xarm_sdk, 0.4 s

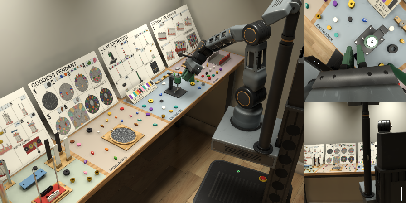R 422 -59 901, 42 39 -82, 68 -73 0, 11. Base. Camera -146 1538 1879, 36 -75 -56, -90 -43 0
arm.set_servo_cartesian([422.1, -58.5, 901.4, 179.8, -34.6, 43.2])
arm.set_gripper_position(104)
base.move(0.0, 0.0, 0.0)

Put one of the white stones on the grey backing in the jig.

arm.set_servo_cartesian([428.3, 12.0, 831.4, 179.6, -34.6, 45.3])
arm.set_gripper_position(91)
